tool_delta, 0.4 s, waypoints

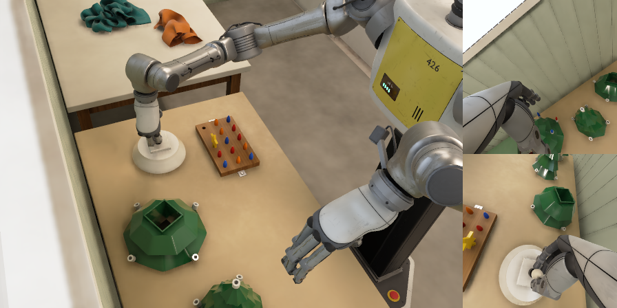R -173 954 926, 0 89 46, 1 46 -89, 17, tips 16 33 134, 26 67 135, 6 66 135, -11 47 60. L 184 617 350, 0 100 0, 91 0 41, 104, tips 9 10 133, 25 -112 135, 6 -113 135, -11 -113 131. Base. Camera 1059, 4 75 66, 100 -6 0

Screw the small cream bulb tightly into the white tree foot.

R497500500500545586485t501516495i499494498m500494498r500500500 L500500500 B500500500
